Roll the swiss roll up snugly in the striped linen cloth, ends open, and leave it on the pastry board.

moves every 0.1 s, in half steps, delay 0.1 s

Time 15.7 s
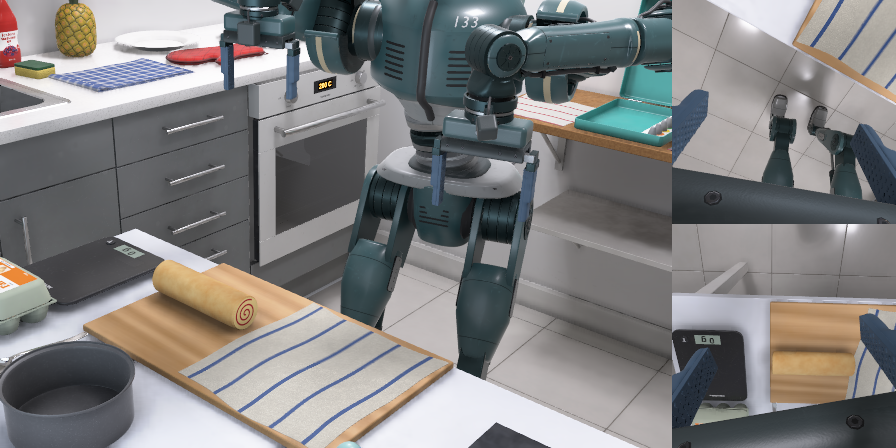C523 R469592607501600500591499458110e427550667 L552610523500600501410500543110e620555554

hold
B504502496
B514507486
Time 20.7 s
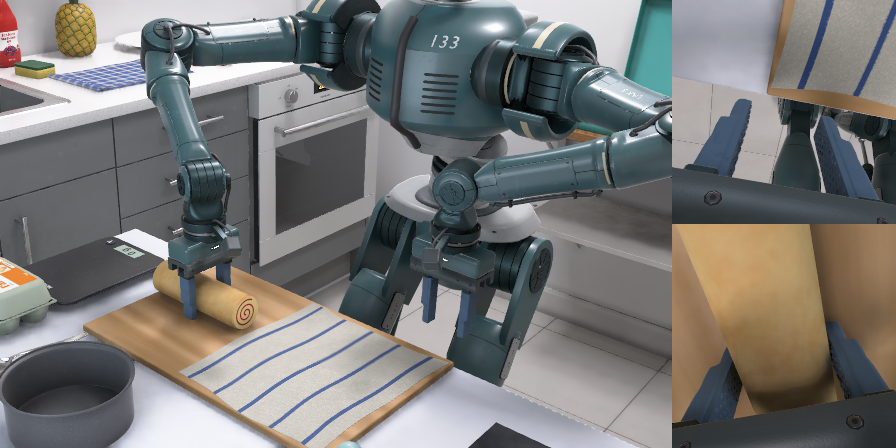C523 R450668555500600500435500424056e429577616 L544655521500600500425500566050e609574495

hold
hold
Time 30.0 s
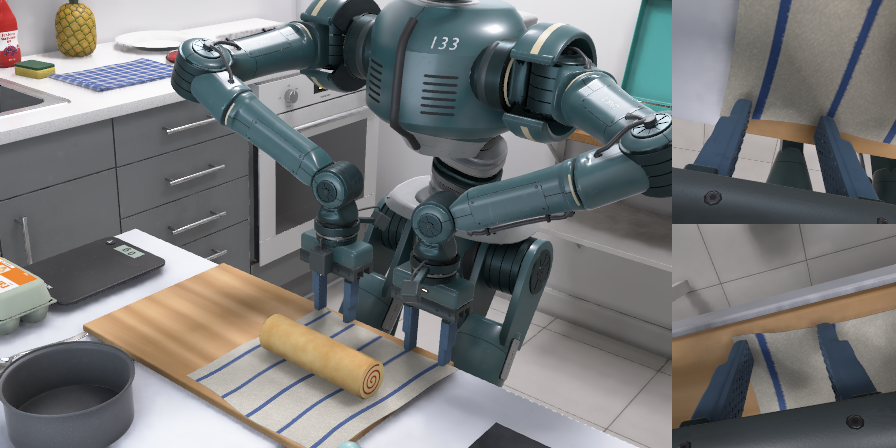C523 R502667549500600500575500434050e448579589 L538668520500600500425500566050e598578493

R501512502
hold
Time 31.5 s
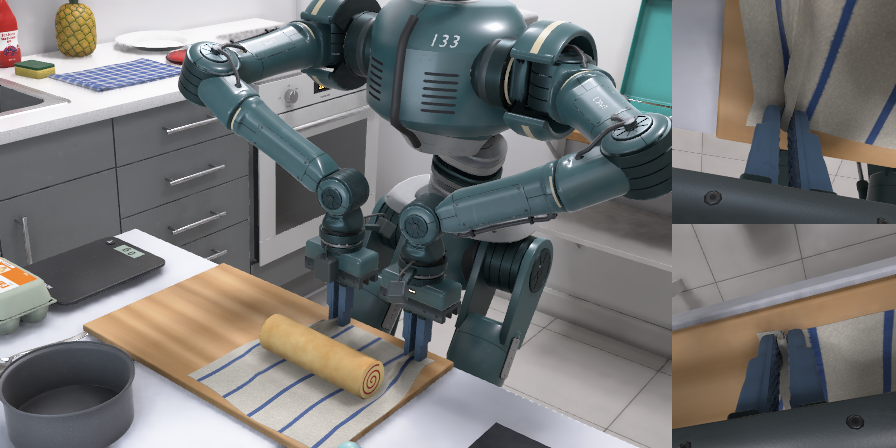C523 R504668545500600500575500434008e451580586 L533668522500600500425500566007e592578492

hold
hold
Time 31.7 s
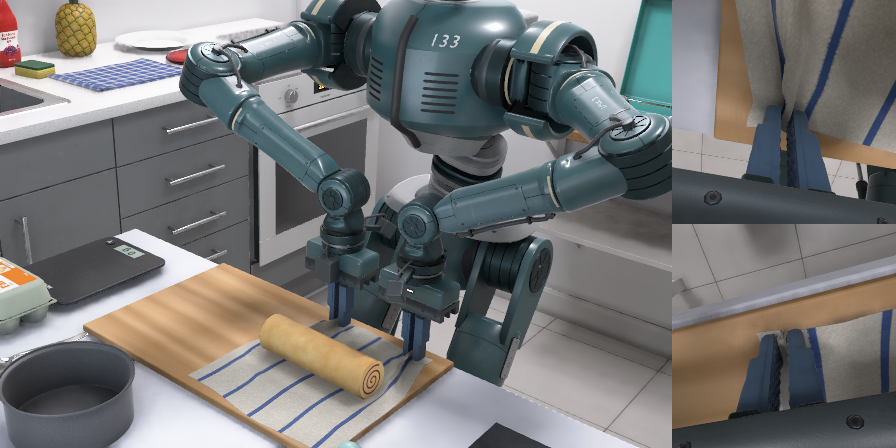C523 R504668545500600500575500434008e451580586 L533668522500600499425501566007e592578492

R494490492502500499500 L493492490
R486474482501500497500 L485474483502500499500
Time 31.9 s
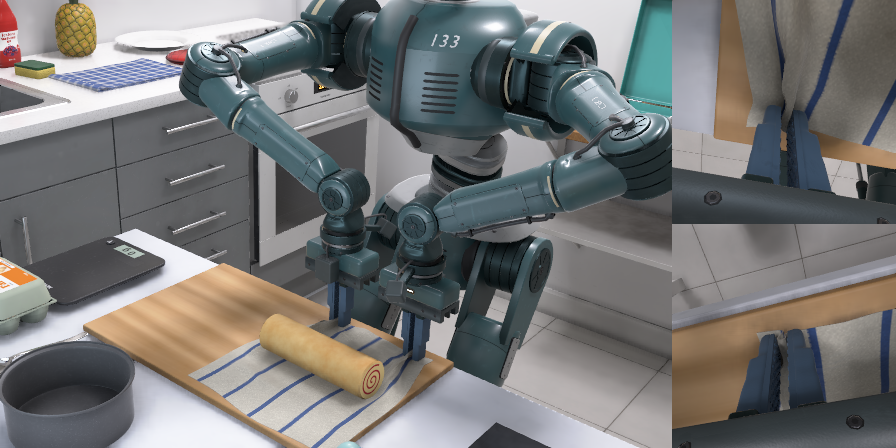C523 R504667545500600500575500434008e451580586 L533668522500600499425501566006e592578492

R481456476501500497500 L479456477504500498500
R479446477503500496500 L479444477503500496500
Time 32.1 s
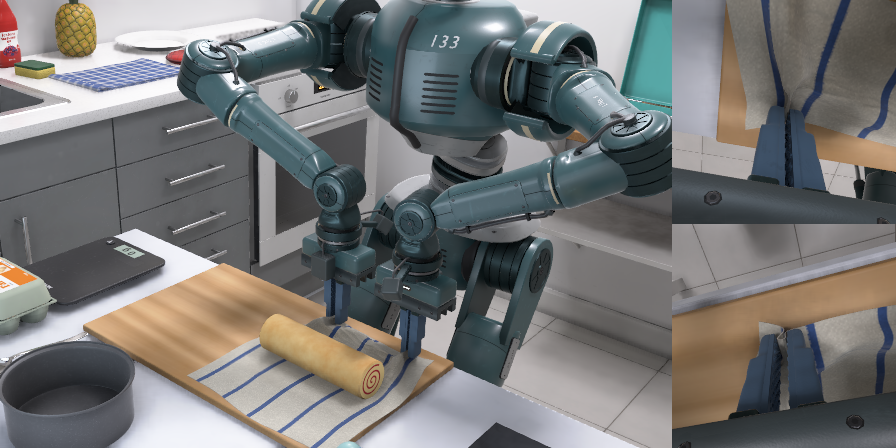C523 R501663542501600500575499434008e450578587 L531663519501600501425500566002e592576492

R475440473503500494500 L474440471504500495500
R470442464504500491500 L469442466505500493500
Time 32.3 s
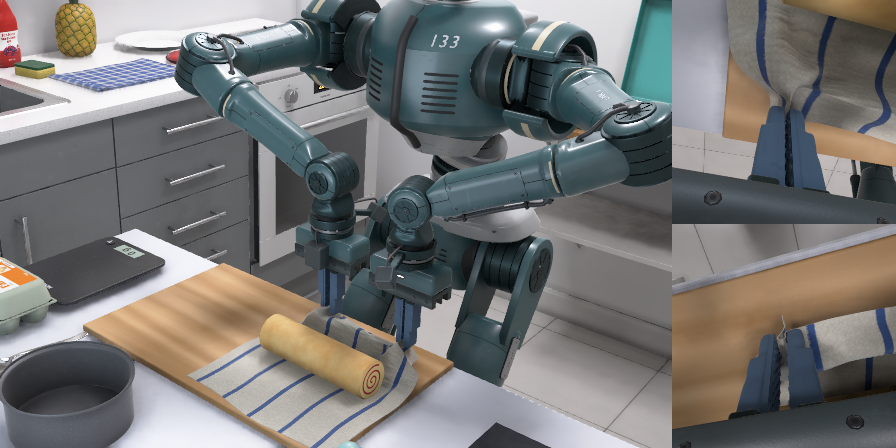C523 R500658541502600501575499434008e449576588 L529659517502600501425501566002e592574492

R463450458504500491500 L463450458505500493500
R460460453505500493500 L460460453505500493500
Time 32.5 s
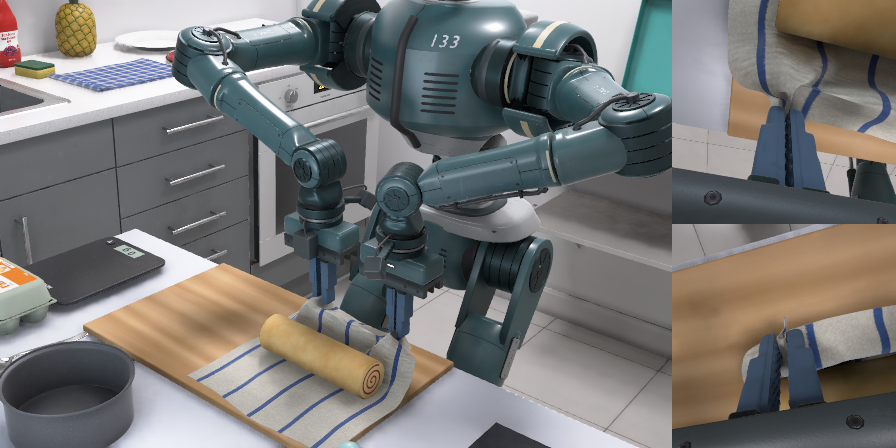C523 R495651535507600503575497434008e448574589 L524652512505600504425501566002e589571492

R458474450503500494500 L456472451505500493500
R458484450503502494500 L456482451505500493500
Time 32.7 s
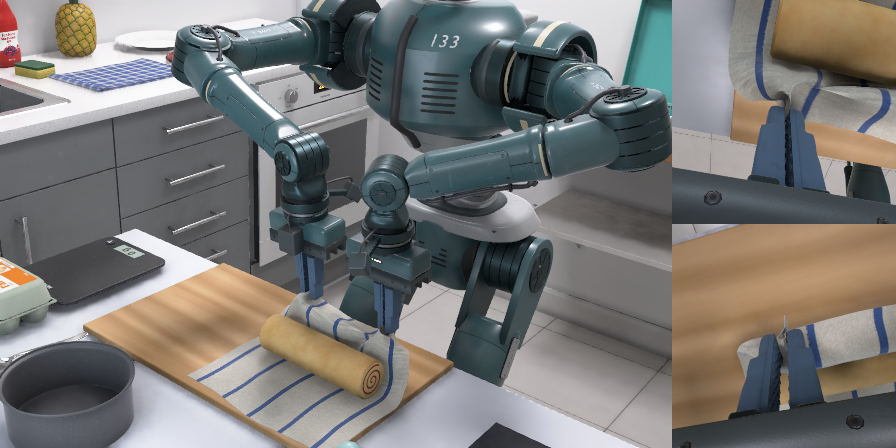C523 R492648532509600505575496434008e448573589 L521649508507600506425502566002e588570492

R457494452503502494500 L457494452503500494500
R460502453503500494500 L458502454503500494500
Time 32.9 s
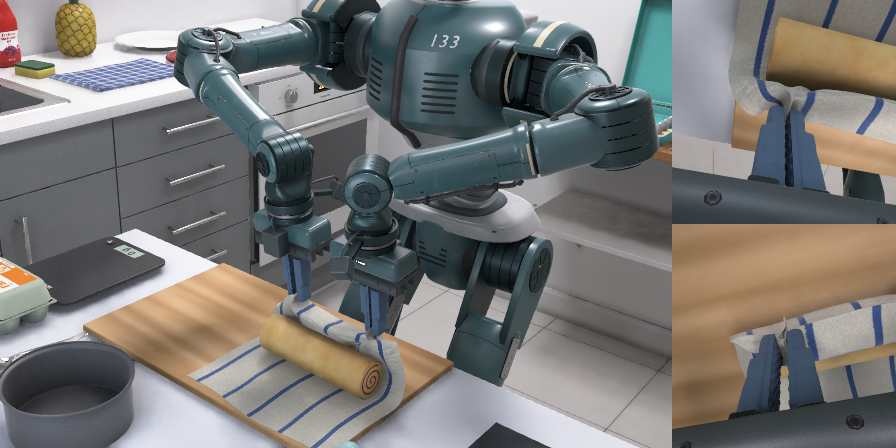C523 R487647526511599506574495433008e449574588 L516647503510599508425502566002e583570492

R465512458503500494500 L463510458504500495500
R470518464502500495500 L468516465503500496500
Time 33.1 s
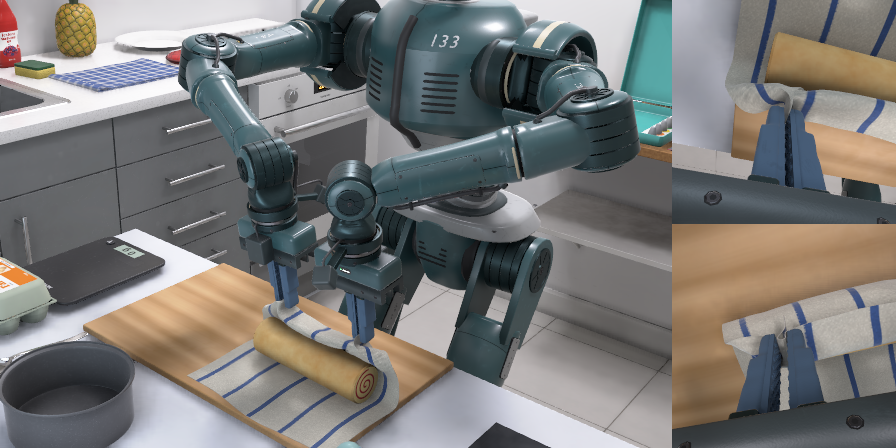C523 R483647522514599507574494433008e450576587 L512648498512599509425503566002e578571493

R475520470500500496500 L475522468501500497500
R478518475501500497514 L478520475501500497520
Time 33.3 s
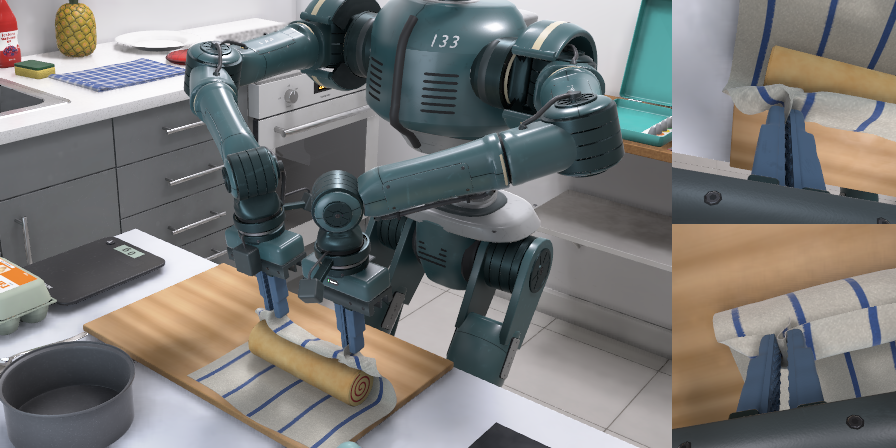C523 R479650518517598508574493433008e454580584 L508650494514598510425503566002e572573494

R483512484 L489514483
R488506495502500504520 L498504488497500499531
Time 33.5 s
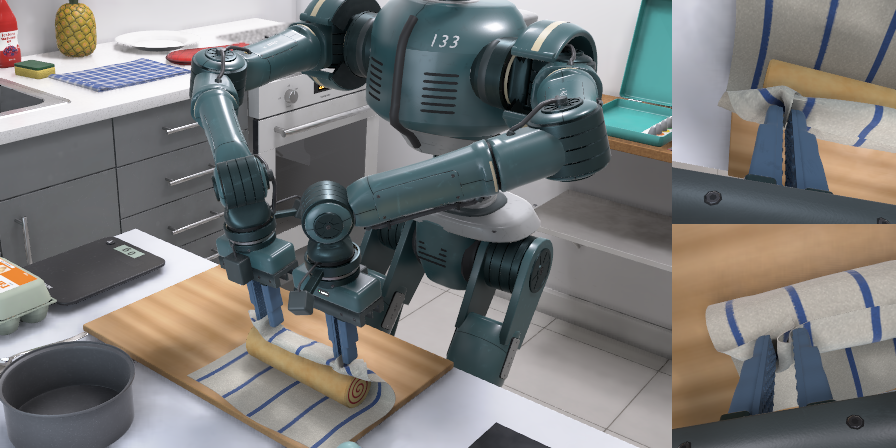C523 R478651516517598509574493433020e455581583 L507652492515598511425504566009e570574494

R487502505503500505500 L506500486496502497500
R480500510504500507507 L512500480495502496515
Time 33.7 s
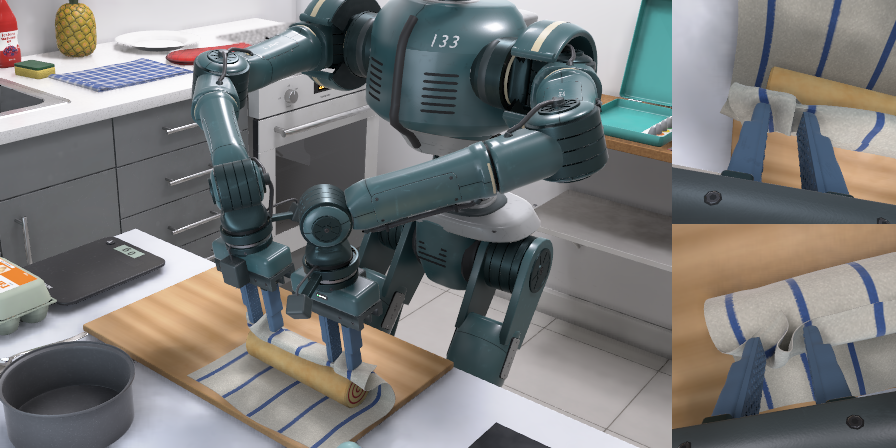C523 R477651516516598509574494433035e456582583 L507652491515598510426505567027e569575494

R474498511505498506500 L516500478495502494500
R475498513505498506500 L516498478494502492500
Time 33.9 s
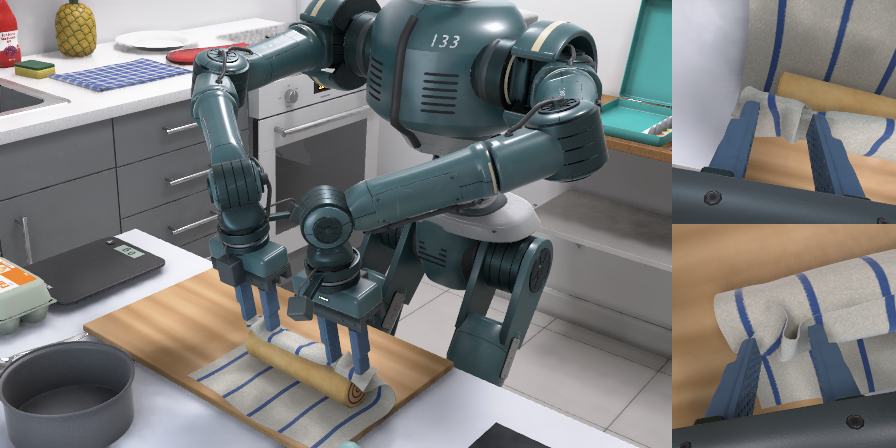C523 R473651517513598512575498433038e456581583 L509652488518598508426508567038e570574494

R478496514505498506500 L516496478492502493500e498488501
R478496514505498506500 L515496481493500495500e500490500
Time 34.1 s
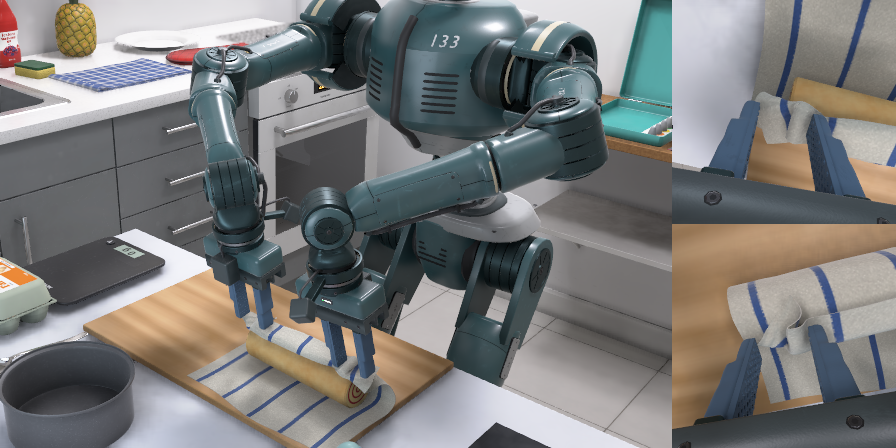C523 R471651519511598514575501434038e455580583 L510652486520598505427512568038e569573494

R486498507 L511496487496500497500e502494499
R495500503501500502503 L504500495499500498503e500500500
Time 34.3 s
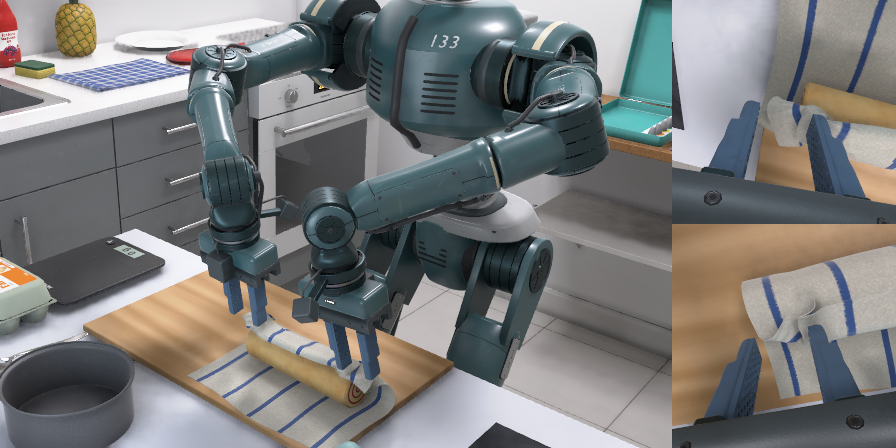C523 R470651520510598515575503434038e455580583 L511651485521598504427513567038e569573494

Le498496501
hold
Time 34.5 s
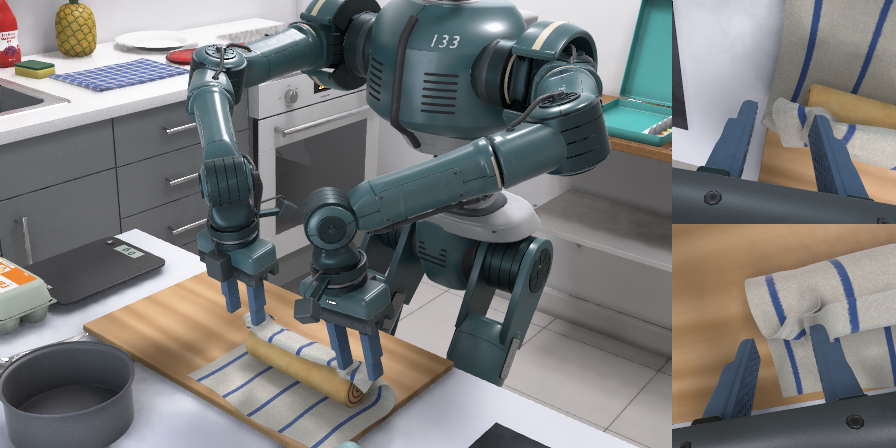C523 R469651520509598515575503434041e455580583 L512651484522598503427514567041e570572494

hold
hold
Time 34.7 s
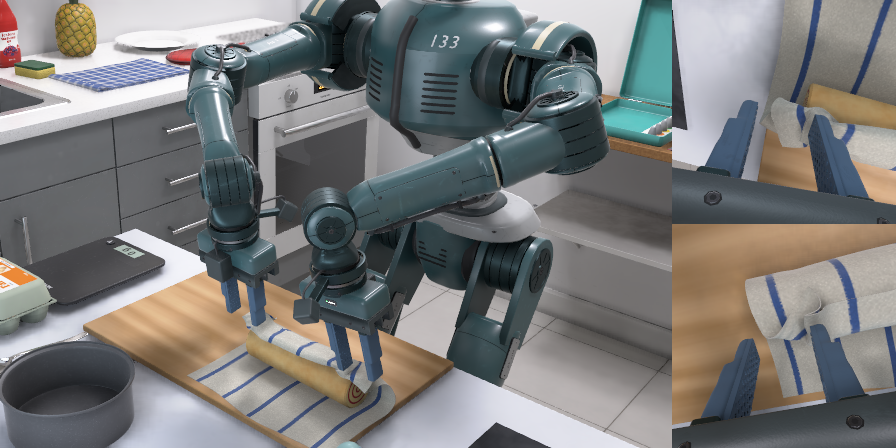C523 R469651520509598515575503434041e455580583 L512651484522598503427514567041e569572494

R509488504495520496500 L504486507500484504500
R518480509490540489500 L506474515497466508500
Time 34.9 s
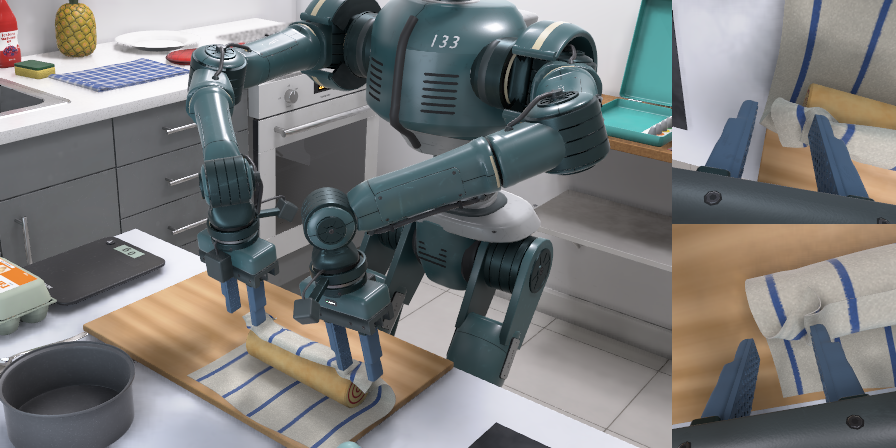C523 R469650520509598515575503433041e455580583 L512651485522598504427514567041e569572494

R525482514485558483500 L508478525494446514500
R531492516483570480500e440490558 L510494533493430517500
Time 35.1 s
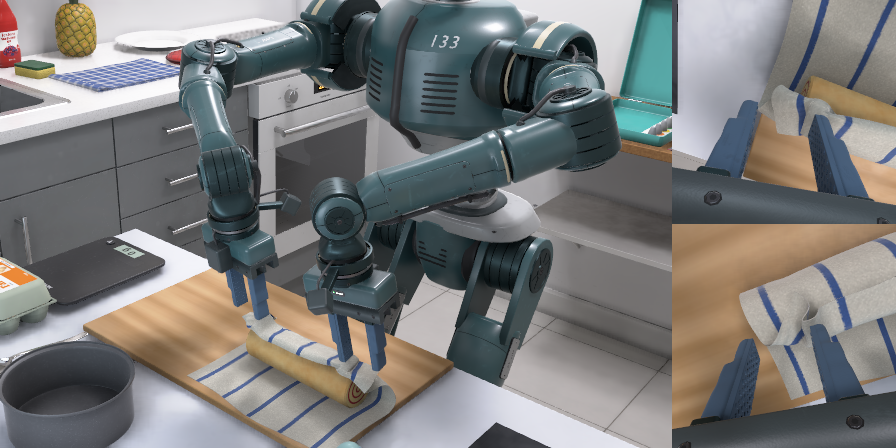C523 R472648521516598508562496421041e451579587 L512648486517598505417512555041e572571494

R532498517482576478500 L513500534494422519500
R533498517483576480508 L513502534494422519508
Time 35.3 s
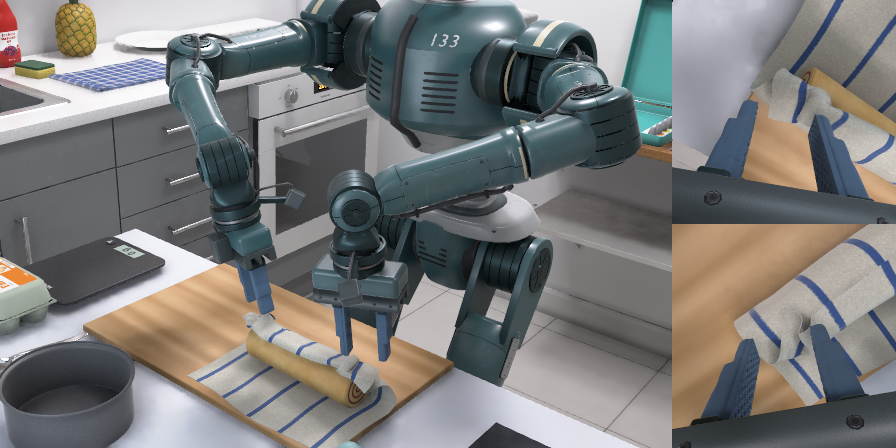C523 R476647523525597492532485406041e441577596 L514648491507600506403505523041e581569492

R534498518490576480500 L516502535495422516500
R536496517499576480519 L517502536497420511519
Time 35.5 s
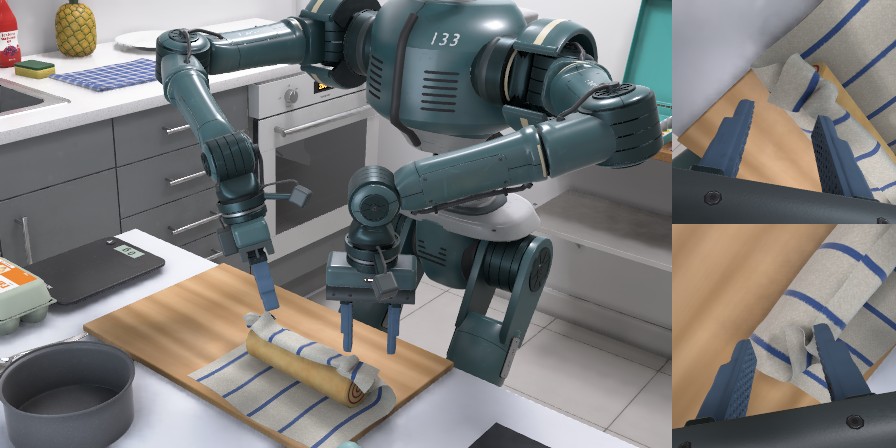C523 R479647525527594481504479402049e437577602 L515648495499600504400500495049e587569492

R538500521510576481500 L519502537500420504500
R541502522519576481525 L520504539504420500525
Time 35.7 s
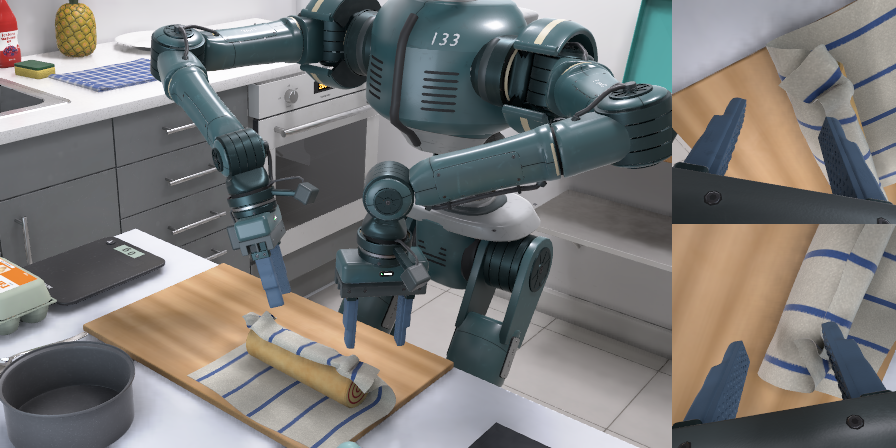C523 R483647527528593475476482405065e436576604 L517648499496600503406497467065e590569492

R543500523523574479500e505480493 L521502541505418497500e519496502
R542500521521570480500e507480492 L522502538504424498500e513492503
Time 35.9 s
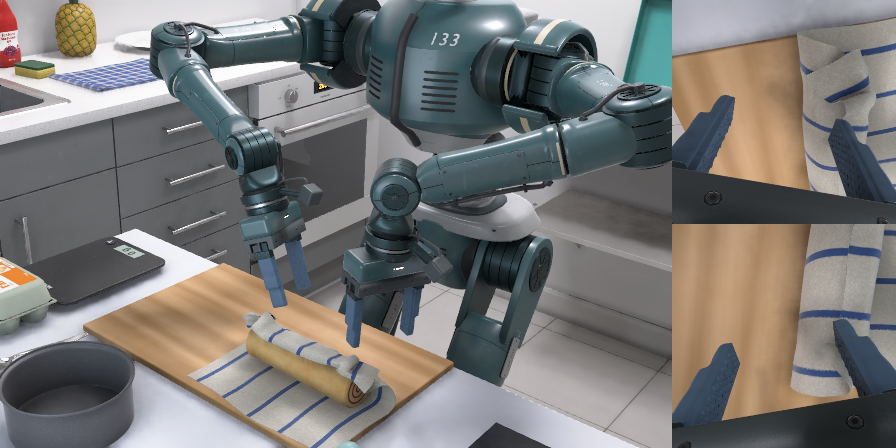C523 R487647528528593475456489411078e436575604 L519648502496600504415498447078e592569492

R527500513514546488500 L515500524502452499500
L505500509502480499500
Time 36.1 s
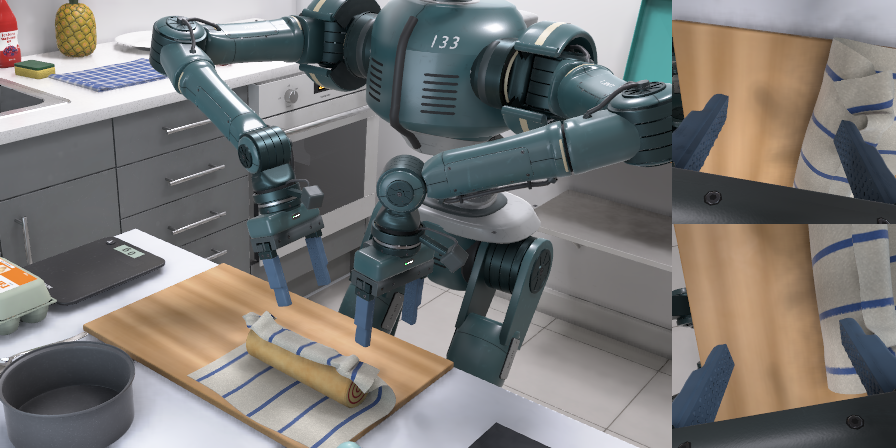C523 R491647530528593475436498423082e436573603 L521648506496600503431499428082e593568493

R500500500
hold
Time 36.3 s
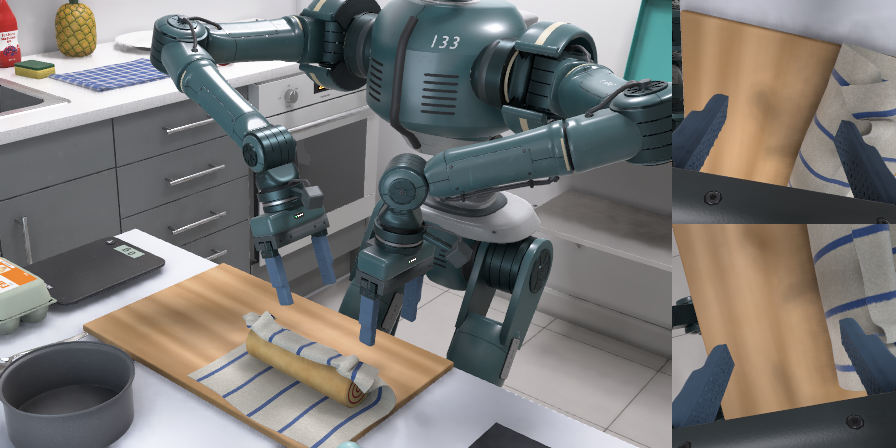C523 R491647531528593475434500425082e437572602 L521648506496600504434500425082e593568493

R500504500 L499504498
R499520498 L499520498
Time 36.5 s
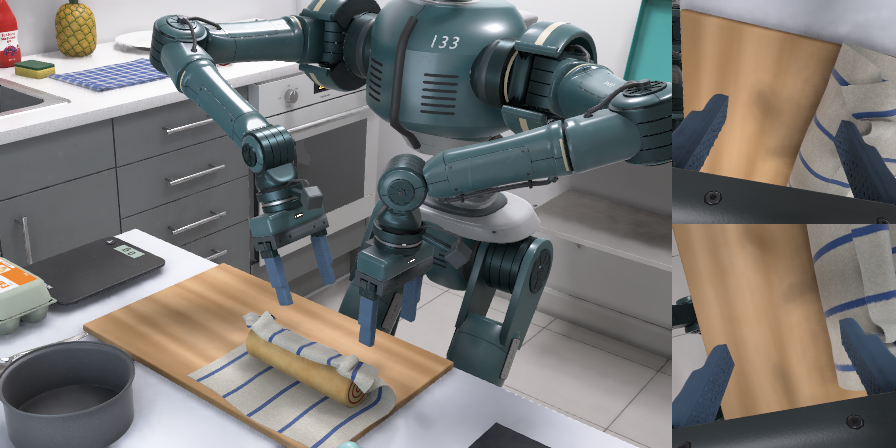C523 R491647531528593475434500425082e437572602 L521649506496600504434500425082e593568493

R495536496500500500497 L495534496
R487530489498500501497 L490528489498502501500
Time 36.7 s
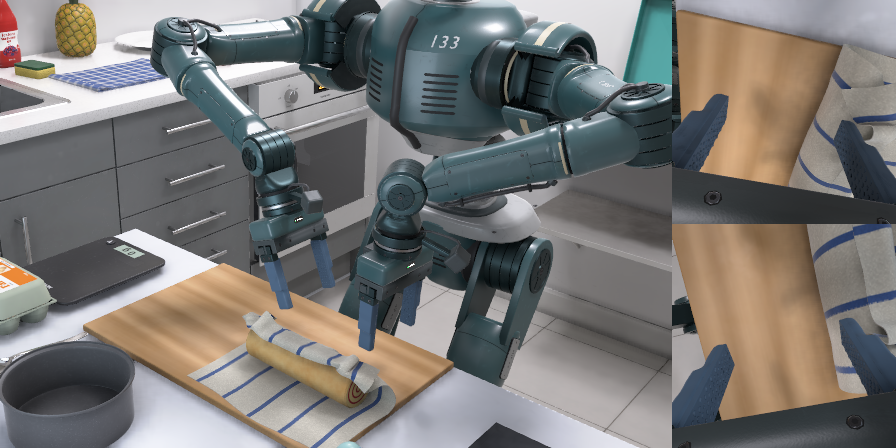C523 R491650530528593475434500425082e437573602 L521651506496600504434500425082e593569493

R476512481494500505500 L484514481495502503497
R472500476490500507500 L477504473490500507500
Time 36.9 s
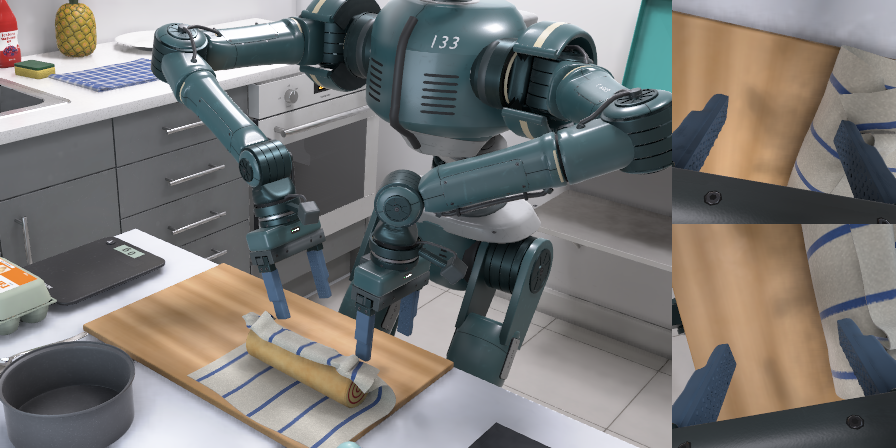C523 R489652529527593474434499425079e437575602 L520654504496600503433499425082e592570492

R467502475488500511497 L474502471489498510496
R467506476488500511500 L474504471488500511500
